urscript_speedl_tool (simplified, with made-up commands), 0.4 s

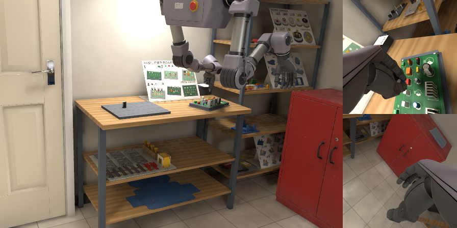R 542 281 1610, -11 98 -19, 69 21 69, 60, tips 15 9 125, 24 84 126, 5 84 125, -14 85 122, -36 84 110. L 288 439 2218, -1 100 4, -18 4 -98, 3, tips 15 -37 124, 21 -54 125, 5 -57 125, -12 -43 56, -28 -40 51. Base. Camera 564, 2 27 96, 100 -6 0

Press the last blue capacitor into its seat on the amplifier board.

right: speedl(in_tool([0.000, 0.000, 0.000, 0.00, 0.00, 0.00]), a=5)
right: rq_move(95)
right: set_thumb([0.000, 0.000, 0.000])
right: set_index([0.000, 0.000, 0.000])
right: set_middle([0.000, 0.000, 0.000])
right: set_ring([0.000, 0.000, 0.000])
right: set_little([0.000, 0.000, 0.000])
left: speedl(in_tool([0.001, 0.005, 0.071, 0.00, 0.00, 0.00]), a=5)
left: rq_move(255)
left: set_thumb([0.000, 0.000, 0.000])
left: set_index([0.000, 0.000, 0.000])
left: set_middle([0.000, 0.000, 0.000])
left: set_ring([0.000, 0.000, 0.000])
left: set_little([0.000, 0.000, 0.000])
set_base([0.000, 0.000, 0.000])
